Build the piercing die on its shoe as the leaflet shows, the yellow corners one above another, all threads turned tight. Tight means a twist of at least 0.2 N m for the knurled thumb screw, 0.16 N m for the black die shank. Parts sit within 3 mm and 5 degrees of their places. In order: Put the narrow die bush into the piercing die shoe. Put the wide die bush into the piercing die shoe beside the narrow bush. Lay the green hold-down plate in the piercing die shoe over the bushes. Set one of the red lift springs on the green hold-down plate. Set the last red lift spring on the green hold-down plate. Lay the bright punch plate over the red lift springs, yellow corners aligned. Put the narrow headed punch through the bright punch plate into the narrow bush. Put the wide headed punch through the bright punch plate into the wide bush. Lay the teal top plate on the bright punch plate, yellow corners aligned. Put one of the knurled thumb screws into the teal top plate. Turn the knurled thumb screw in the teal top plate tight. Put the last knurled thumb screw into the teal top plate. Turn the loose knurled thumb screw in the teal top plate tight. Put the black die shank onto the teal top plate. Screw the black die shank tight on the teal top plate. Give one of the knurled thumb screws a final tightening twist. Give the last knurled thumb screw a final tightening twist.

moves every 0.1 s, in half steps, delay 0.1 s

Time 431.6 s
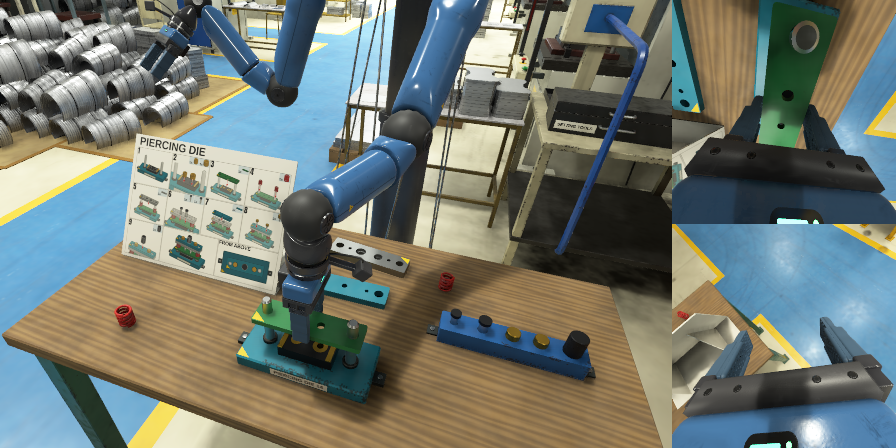C535 R374577539442570457440500580094e464593555 L494643369500600500469500405056e539577435

L502538501500500500511
L501520503
hold
hold
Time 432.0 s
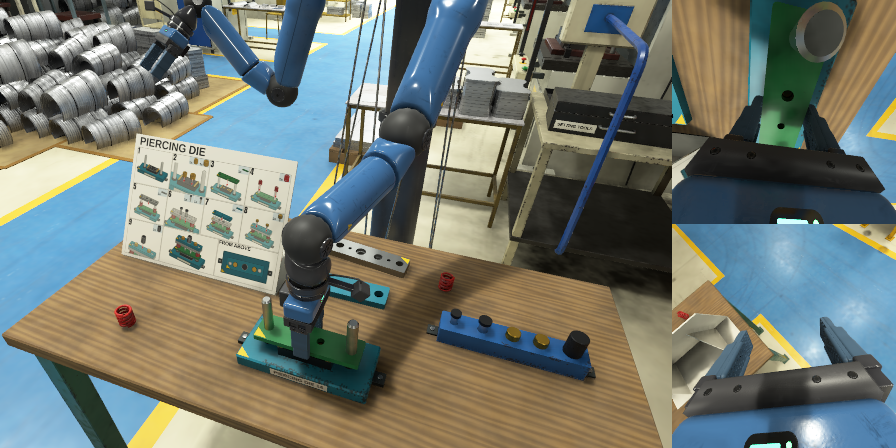C535 R374577540442569457440500580094e464592555 L494650369499600500468500405056e538575434

hold
hold
hold
hold
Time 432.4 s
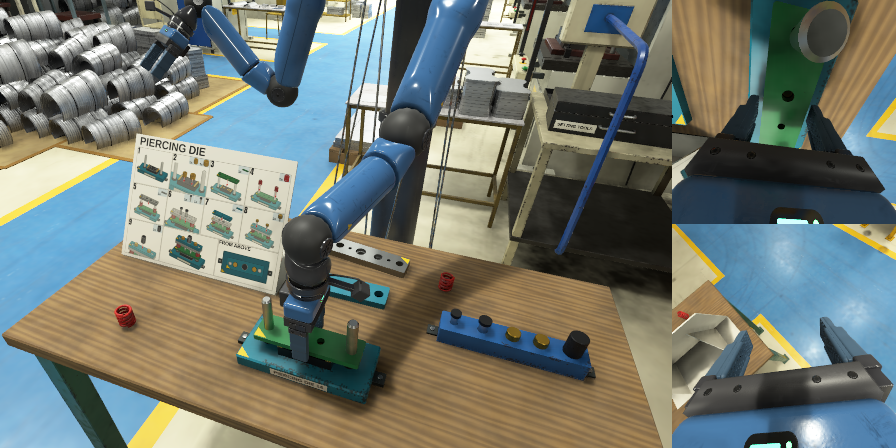C535 R374577539442569457440500580094e464593555 L493651369500600500469500405067e538576434

L492468502501490503500
L478434504501476506500
L456414511503454509500
L437406518507434515497
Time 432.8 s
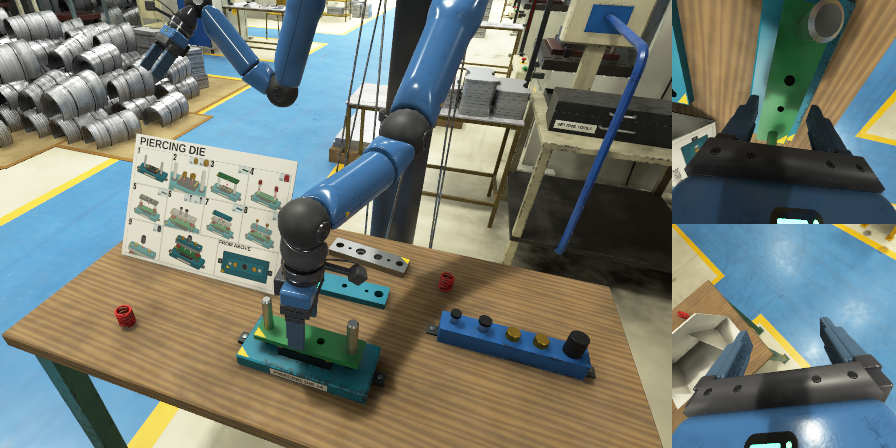C535 R374577539442569457440500580094e464593555 L488638371495600500488500401067e537576436

L427400515510424517500
L425400517513422516500
L425400517516422516500
L425402517519424515497
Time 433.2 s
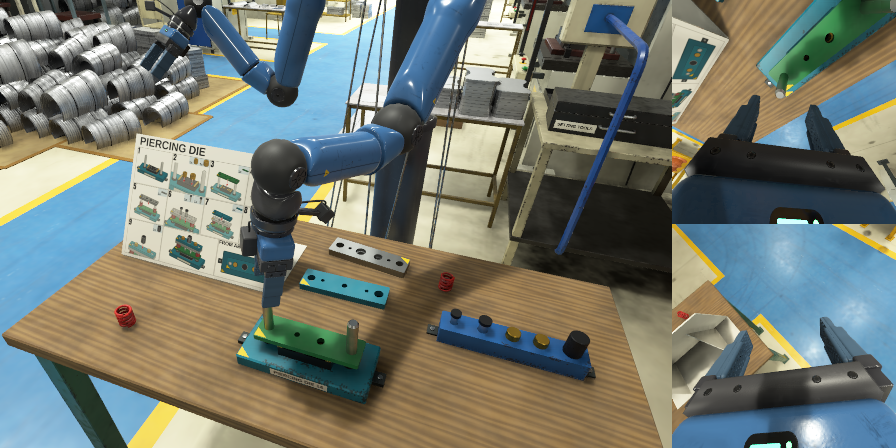C535 R374577540442569457440500580094e464593555 L472616374482598502545510411064e532573434

L424400516520424516500
L425400517523424516500
L425400517526424515500
L425402517529424515500
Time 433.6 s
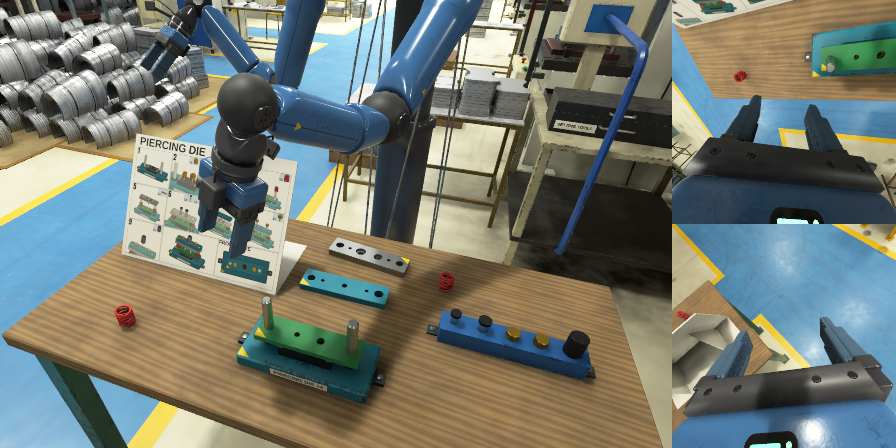C535 R374577539442569457440500580094e464593555 L455594378468595504583530454061e524565431

L424404519531426514500
L424408519534426514497
L424422519539426514500
L424434516541426514500
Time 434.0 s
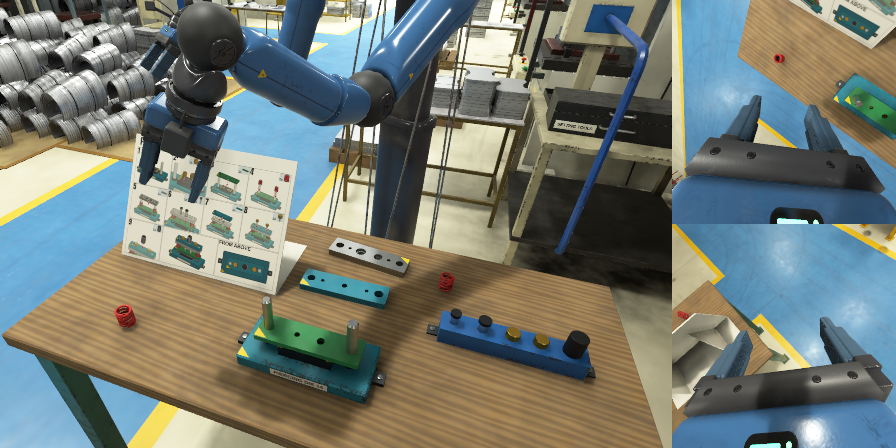C535 R374577540442569457440500580094e464593555 L438574382455589506589544515061e516555429

L424450516541428514500
L425464517544430513500
L424482519547432513500
L424496516548434511500
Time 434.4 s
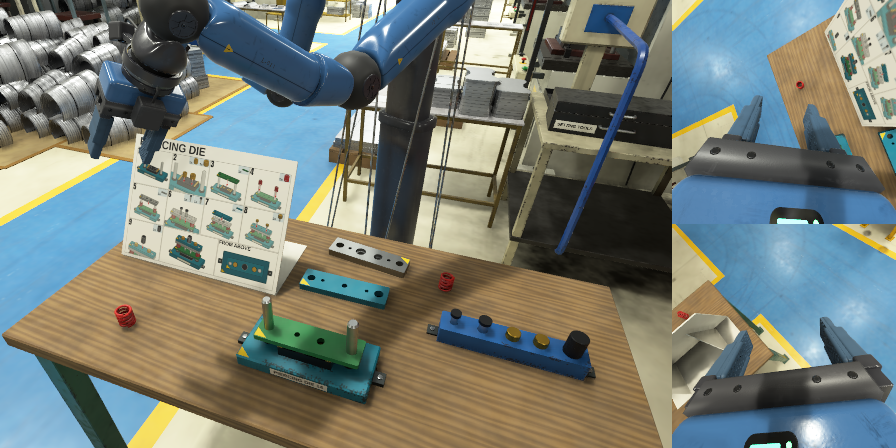C535 R374577540442569457440500580094e464592555 L420566385443582508561535571058e510548429

L424512519550436512500
L430524518550440512500
L443528512542452509500
L461524507532466507500
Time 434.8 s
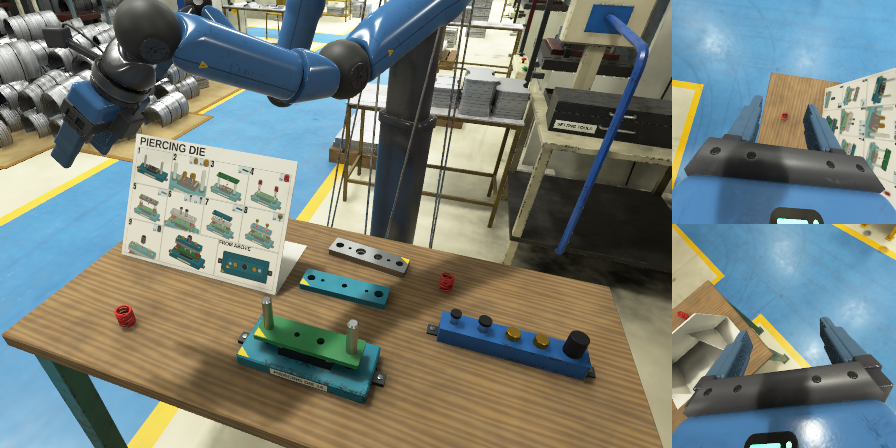C535 R374577540442569457440500580094e464593555 L405570389433574509521507598058e506545431

L481516504517482504500
hold
hold
hold
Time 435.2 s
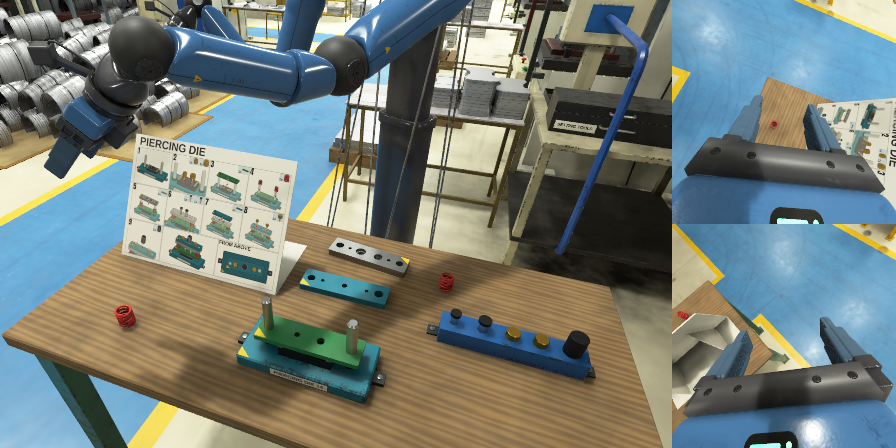C535 R374577539442569457440500580094e464592555 L402572389431572509513500599058e505545432

L500500500500500500500
R500504500 L500504500
R500512500e500512500 L500510500e500512500
R500520500e497522501 L502520501e500524500
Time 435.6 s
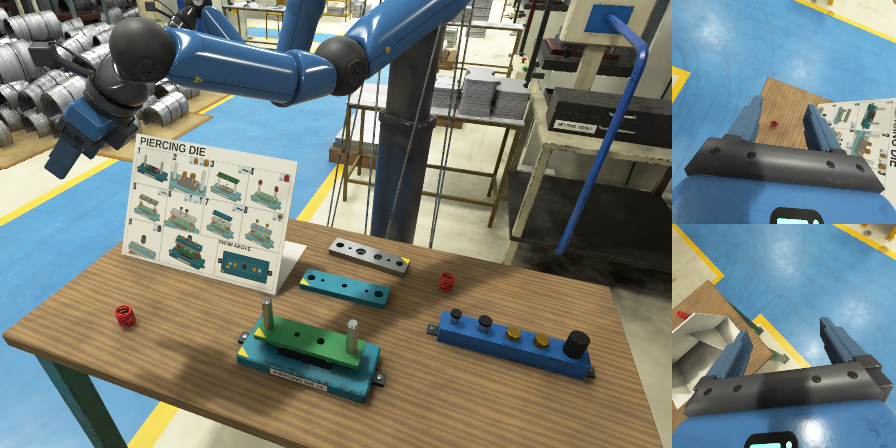C535 R374579540442569457440500580094e465594555 L402573389431572509513500599058e505546432

R500526500e497528501 L500528500e500530500
R500532500e500534500 L500534500e500534500
R500540500e503540499 L500540500e500540500
R500548500e506542499 L500546500e502544501
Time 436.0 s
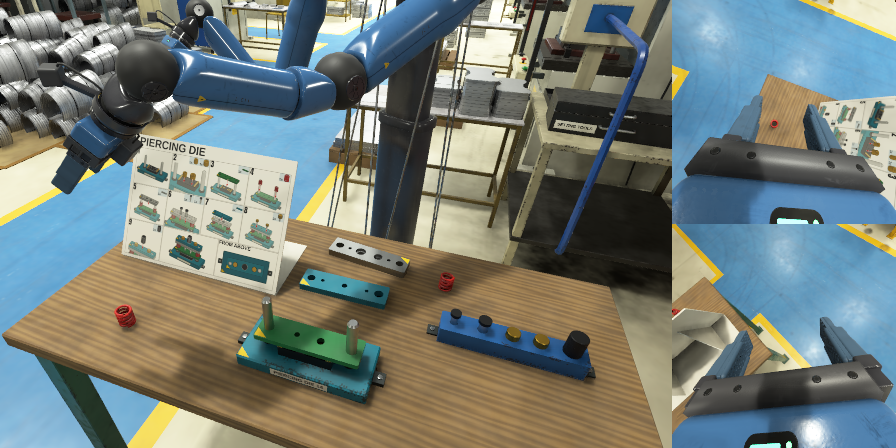C535 R374586539442569457440500580094e465601555 L402581389431572509513500599058e505553432

R500550500e508544498 L500550500e502544501
R503544499e503542499 L502544501e500542500
R503542499e500542500 L502540501e500542500
R500540500e500542500 L500540500e500542500
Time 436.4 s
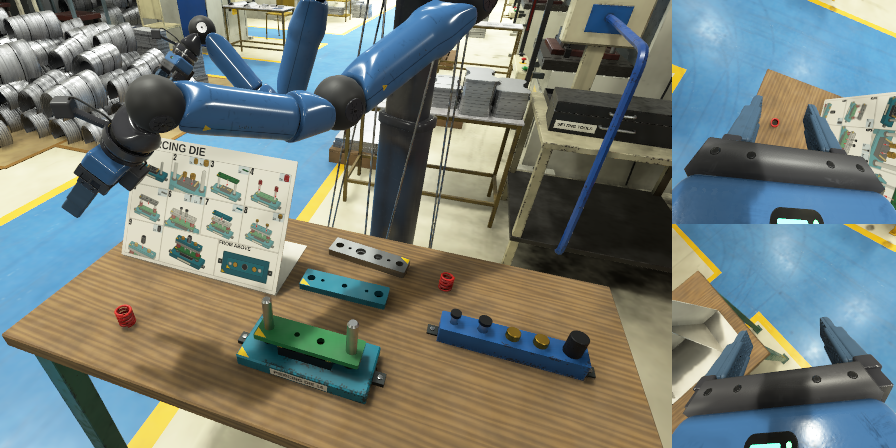C535 R374597539442569457440500580094e466611555 L402591389431572509513500599058e505563432

R500540500e500540500 L500542500e500542500
R500540500e500540500 L500540500e500540500
R502538501e499540502 L502538501e500540500
R502538501e500540500 L500538500e500540500
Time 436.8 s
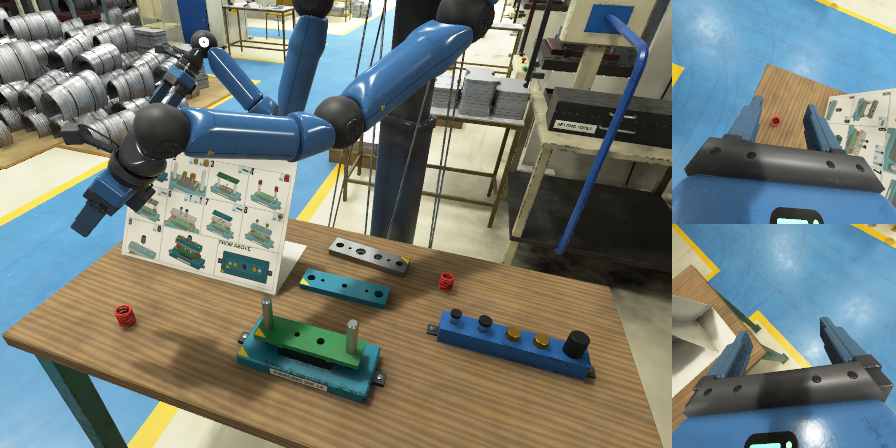C535 R374606539442569457440500580094e466620555 L402601389431572509513500599058e505572432

R500538500e500540500 L500538500e500540500
R500542500e500540500 L500540500e500542500
R500540500e499540502 L500540500e500542500
R500540500e500540500 L502540501e500542500
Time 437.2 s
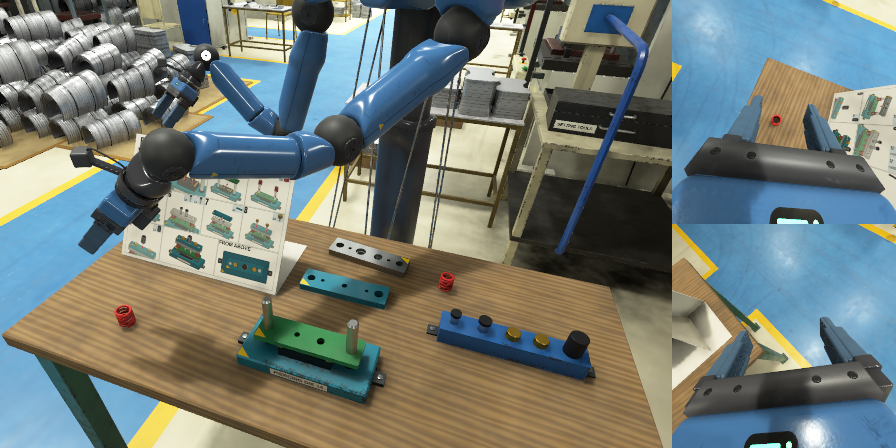C535 R374615539442569457440500580094e466629555 L402610389431572509513500599058e505581432

R500538500e500540500 L502538501e500540500
R502536501e499540502 L500538500e500540500
R502538501e499540502 L500538500e500540500
R500542500e500540500 L500540500e500540500
